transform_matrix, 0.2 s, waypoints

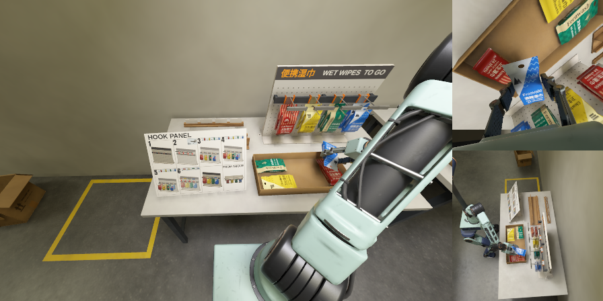R 458 -362 135, 51 10 -86, 32 90 29, 68. Base. Camera -1 133 715, 66 -1 -75, -2 -100 0
matrix: -0.800 0.321 0.507 0.458 0.424 0.900 0.099 -0.362 -0.425 0.294 -0.856 0.135; gripper: 0.068
base: 0.000 0.000 0.000

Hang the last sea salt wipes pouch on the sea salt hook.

matrix: -0.649 0.507 0.566 0.466 0.674 0.729 0.120 -0.384 -0.352 0.460 -0.815 0.147; gripper: 0.067
